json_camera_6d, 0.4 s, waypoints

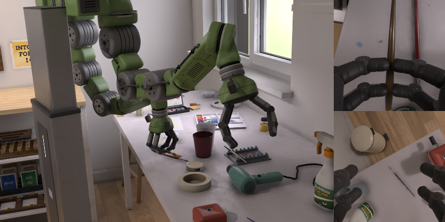R 206 62 1030, 29 95 -9, -92 30 26, 82, tips 18 -49 146, 18 49 147, -18 49 147, -18 -49 147. L -14 161 1666, 8 95 29, 78 -24 57, 1, tips 18 9 129, 18 -8 129, -18 -9 129, -18 10 129. Base. Camera 649, -5 -96 -27
{"right": {"position": [0.206, 0.062, 1.030], "rotation": [-0.278, -0.005, -0.961, -0.917, 0.301, 0.263], "gripper": 0.082, "thumb": [0.018, -0.049, 0.146], "index": [0.018, 0.049, 0.147], "middle": [-0.018, 0.049, 0.147], "ring": [-0.018, -0.049, 0.147]}, "left": {"position": [-0.014, 0.161, 1.666], "rotation": [-0.616, -0.180, 0.767, 0.783, -0.241, 0.573], "gripper": 0.001, "thumb": [0.018, 0.009, 0.129], "index": [0.018, -0.008, 0.129], "middle": [-0.018, -0.009, 0.129], "ring": [-0.018, 0.010, 0.129]}, "base": [0.000, 0.000, 0.000]}

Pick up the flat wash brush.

{"right": {"position": [0.206, 0.062, 1.030], "rotation": [-0.277, -0.005, -0.961, -0.917, 0.300, 0.263], "gripper": 0.082, "thumb": [0.018, -0.049, 0.146], "index": [0.018, 0.049, 0.147], "middle": [-0.018, 0.049, 0.147], "ring": [-0.018, -0.049, 0.147]}, "left": {"position": [-0.014, 0.107, 1.700], "rotation": [-0.400, -0.252, 0.881, 0.899, -0.296, 0.324], "gripper": 0.000, "thumb": [0.018, -0.007, 0.117], "index": [0.018, 0.017, 0.109], "middle": [-0.018, 0.017, 0.108], "ring": [-0.018, -0.016, 0.108]}, "base": [0.000, 0.000, 0.000]}
